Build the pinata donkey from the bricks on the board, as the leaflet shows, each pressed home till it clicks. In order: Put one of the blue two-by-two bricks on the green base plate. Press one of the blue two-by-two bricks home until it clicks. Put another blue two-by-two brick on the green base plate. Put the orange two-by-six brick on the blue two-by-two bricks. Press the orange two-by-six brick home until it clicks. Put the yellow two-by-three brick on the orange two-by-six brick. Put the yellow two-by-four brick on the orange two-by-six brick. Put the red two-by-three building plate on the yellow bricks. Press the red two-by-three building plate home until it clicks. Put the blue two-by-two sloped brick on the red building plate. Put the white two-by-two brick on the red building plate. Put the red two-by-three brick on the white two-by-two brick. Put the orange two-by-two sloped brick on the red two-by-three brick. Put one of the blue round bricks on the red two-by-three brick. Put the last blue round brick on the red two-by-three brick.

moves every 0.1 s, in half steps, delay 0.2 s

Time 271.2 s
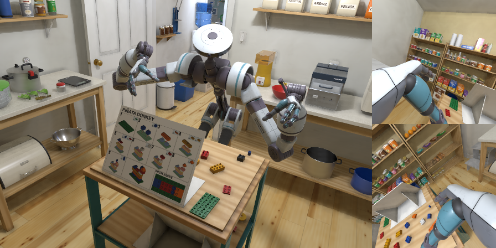C527 R454624606558554439418539457119t521486652i530630654m506630655e392659721 L607625517427554459474534590119t521513652i530370654m506370654e656713599

hold
R500498500 L500498500
R500490500e502492498 L500490500e510488505
R500478500e502484498 L502478500e517474509
R502468502e504474498 L502468502e519464511
R502460502e504466500 L502460502e517458511
R500452502e504458498 L500452502e516450509
R498444500e504452496 L500444500e516442503
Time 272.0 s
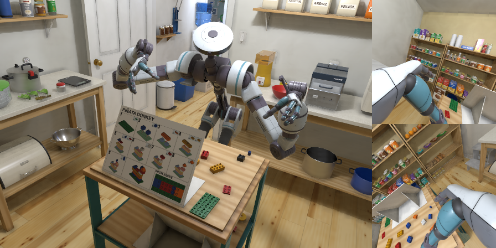C527 R454619606558554439418538457119t521486652i530630654m506630655e393655721 L607620518427554459474534590119t521513652i530370654m506370654e660706601

R500438500e503450490 L500438500e518438499
R500440500e502450492 L500442500e516442501
R502448500498500502500e504454498 L500448500e510450505
R500456500e504456502 L500454500498500502500e504454506
R500454500e504456500 L500452500e504454502
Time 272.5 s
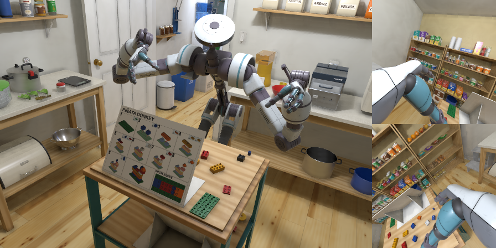C527 R454604606558554439418538457119t521486652i530630654m506630655e394642719 L607605518427554459474534590119t521513652i530370654m506370654e663691601

R500456500e502456500 L500456500e504456502
R500456500e504458500 L500456500e504454502
R500454500e504456502 L500454500e504452502
R500454502e504454502 L502454502e502452502
R500456502e504456504 L502456502e502456504
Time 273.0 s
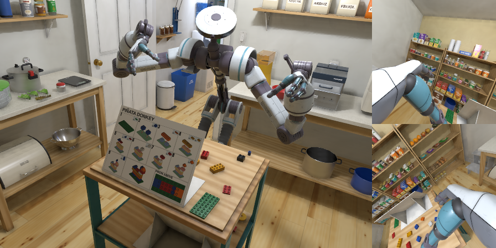C527 R454593606557554438418537457119t521486652i530630654m506630655e394631719 L607594518427553458474534590119t521513652i530370654m506370654e664680602

R500454502e504456502 L500456502e502454504
R500454500e506454504 L500454500e500454504
R500454500e506452506 L500452500e500452504
R500454500e506452506 L500452500e500452506
R500452502e508452508 L500452502e500452508
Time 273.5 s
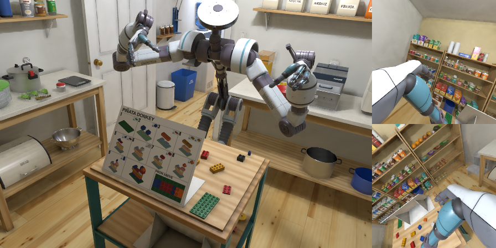C527 R454581606557554438418537457119t521486652i530630654m506630655e396620720 L607582518427553458474534590119t521513652i530370654m506370654e665668603

R502452502e507450510 L500452502e498452508
R502452502e509450511 L502452502e498452508
R500454500e509452513 L502454500e497452510
R500456500e511452515 L502456500e497454514
R500456500e513452515 L500456500e497452514
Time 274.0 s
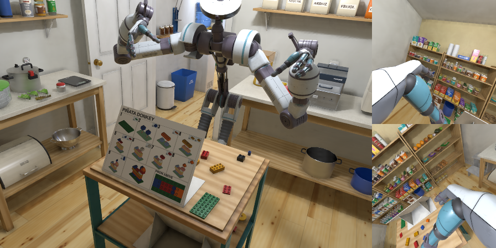C527 R455569607558554438418538456119t521486652i530630654m506630655e398607723 L607570518426553458474535590119t521513652i530370654m506370654e664655604

R500462500e515456517 L498460500e497454516
R498472498e517460519 L498470498e495460520
R498484498e517470519 L498484496e495470522
R496494496502502500500e514486509 L498494496502500498500e499482516
R496504496 L498504496e504492508
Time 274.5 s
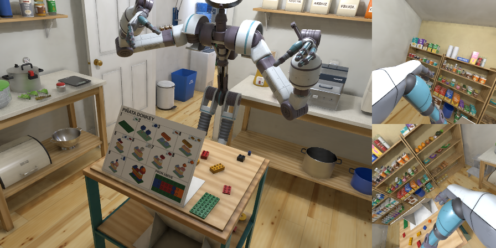C527 R455560606558554438418538456119t521486652i530630654m506630655e402597727 L607560518426553458474534590119t521513652i530370654m506370654e663645609

R498506496502500500500 L498506498
hold
hold
hold
hold
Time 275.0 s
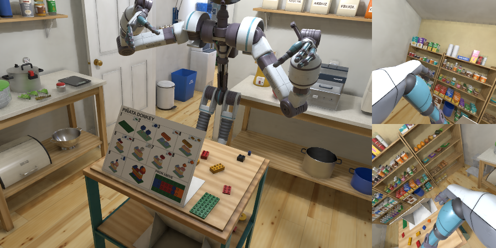C527 R454561605558554439418539457119t521486652i530630654m506630655e403597727 L607561517427554459474534591119t521513652i530370654m506370654e663644610

L500498500 B500501500
B501503500
B503507500
B505510500
B506514500
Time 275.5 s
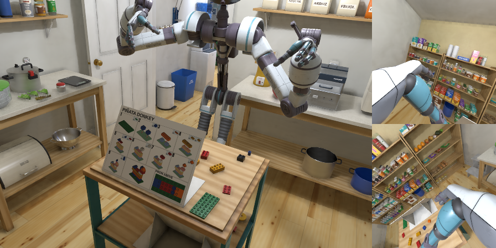C527 R454560605558554439418538457119t521486652i530630654m506630655e403597726 L607561517427554459474534590119t521513652i530370654m506370654e664644609

B507517500
B508521500
B509524500
B511526500
B512529500
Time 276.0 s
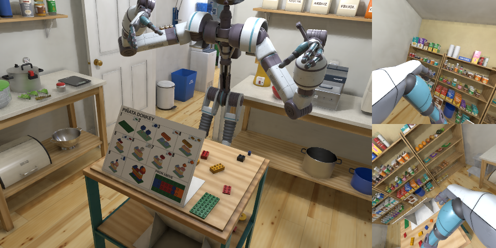C527 R460560598558554439418538457119t521486652i530630654m506630655e409597718 L612561510427554459474534590119t521513652i530370654m506370654e670644601

B513531500
B514534500
B515536500
R502498500 B515538500
B516539500
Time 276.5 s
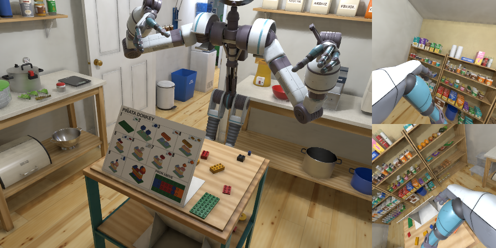C527 R470560585558554439418538457119t521486652i530630654m506630655e420597705 L623561497427554459474534590119t521513652i530370654m506370654e681644587

B516540501
B517541501
B517542500
B517543500
B517543500
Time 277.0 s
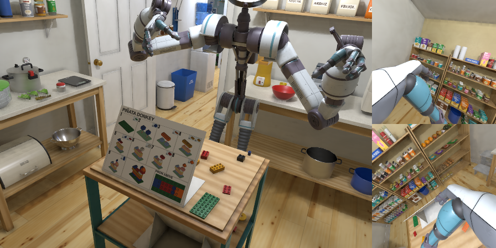C527 R484560567558554439418538457119t521486652i530630654m506630655e433597687 L636561479427554458474534590119t521513652i530370654m506370654e694644570

B517542500
B517541500
B517540500
B516539500
B516538500
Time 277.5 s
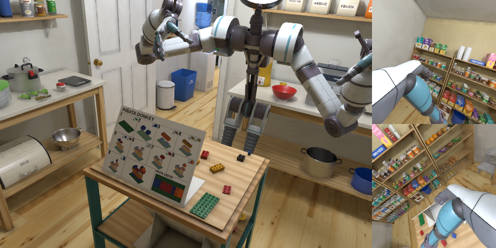C527 R498560549558554439418538457119t521486652i530630654m506630655e447597669 L651561461427554459474534590119t521513652i530370654m506370654e708644552

B515536500
B514534500
B513532500
B512530500
B511527500
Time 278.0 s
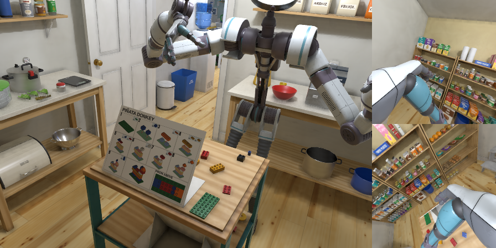C527 R510560533558554439418538457119t521486652i530630654m506630655e459597653 L663561445427554459474534590119t521513652i530370654m506370654e720644537

B509524500
B508521500
B507518500
B506514500
B505511500
